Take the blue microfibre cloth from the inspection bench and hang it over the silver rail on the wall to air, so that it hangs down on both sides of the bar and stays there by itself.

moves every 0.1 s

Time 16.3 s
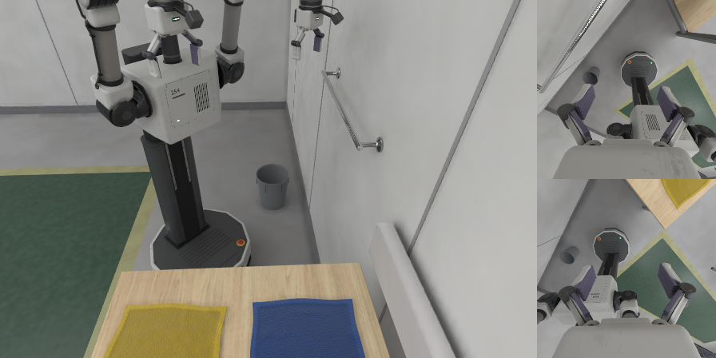C538 R452564432500600500433500426096e396529484 L533581514500600500433500426096e475530568

R499499501500500500460 L499499501
R502507497499499499460
R506518490498498498460
R511531483498497496463
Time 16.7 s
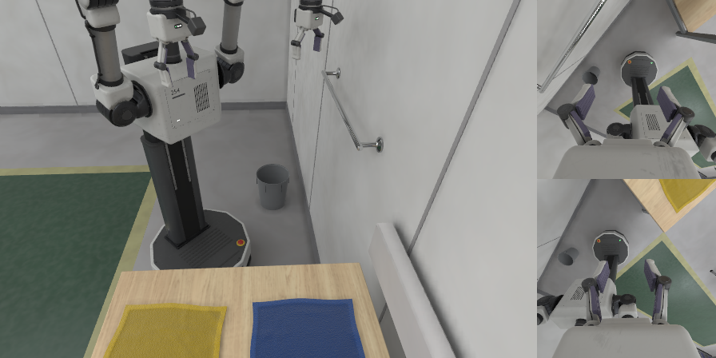C538 R454568430502600499434500425050e396529483 L533581514500600500433500426096e475530568

R514538477497497494500
R517545473496496493500
R517547471496495493500
R518548471495495493500
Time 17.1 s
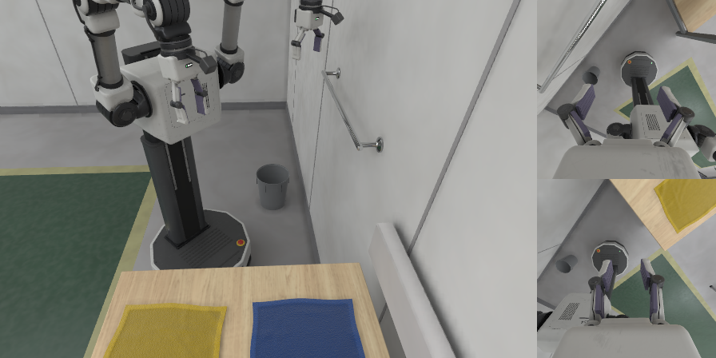C538 R460583420509599496438502422046e397531477 L533581513500600500433500426096e475530568

R518548471495495493500
R519548472495495493500
R519548472495495493500
R519548471495496493500
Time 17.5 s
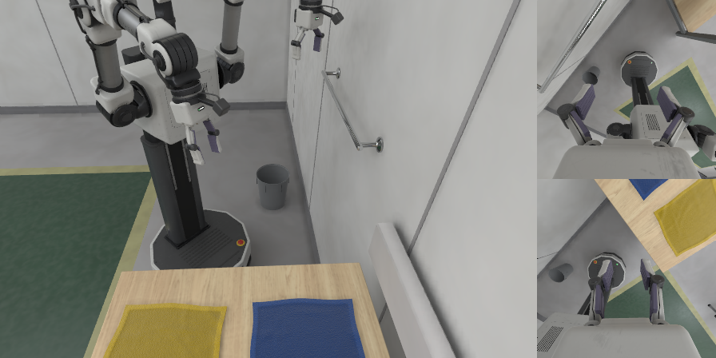C538 R469605407519598491444503417046e401535467 L533581513500600500433500426096e475530568

R518549471495495492500
R518548471495495492500
R518548472495495492500
R519548472495495493500
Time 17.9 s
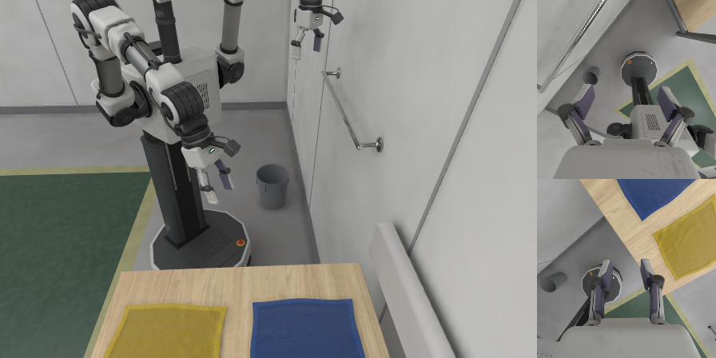C538 R476624396529595487450504413046e406542455 L533581513500600500433500426096e475530568

R519548471495495493500
R519548471495496493500
R518548471495496492500
R518549471495495492500
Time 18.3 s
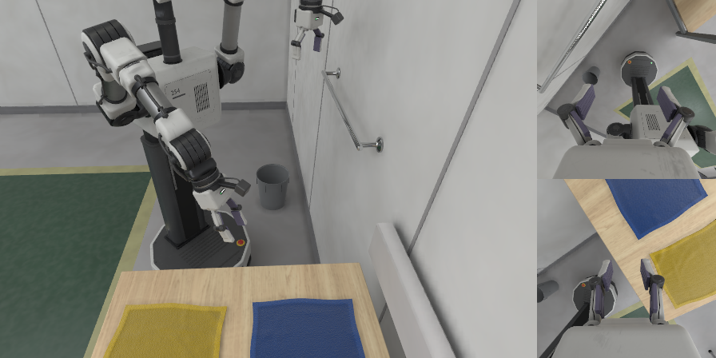C538 R484643384538591484456503410046e413554443 L533581513500600500433500426096e475530568

R518548471495495492500
R519548471495495493500
R519548471495496493500
R519547472495496493500 L500500502
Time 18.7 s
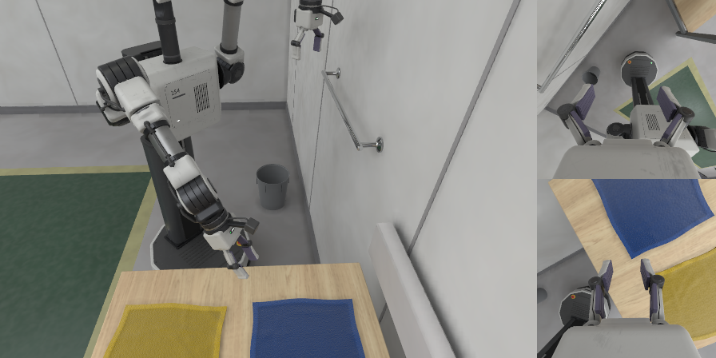C538 R491662373547586483462502408046e420570433 L533581513500600500433500426096e475530568

R518546473495496492500
R516540476496496493500
R513533480496497494500
R509521487497498496500
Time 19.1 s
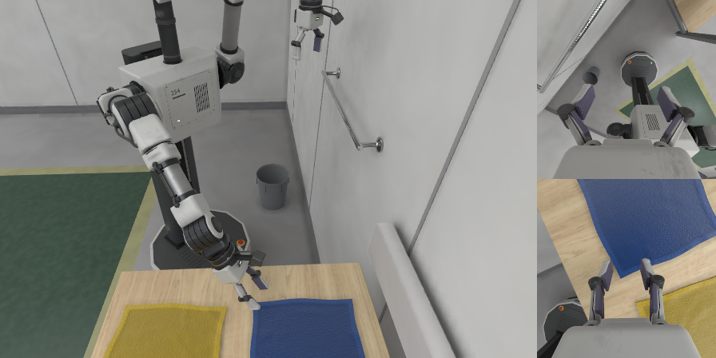C538 R497678363554582481467501406046e426588426 L533581513500600500433500426096e475530568

R504509495
hold
hold
hold
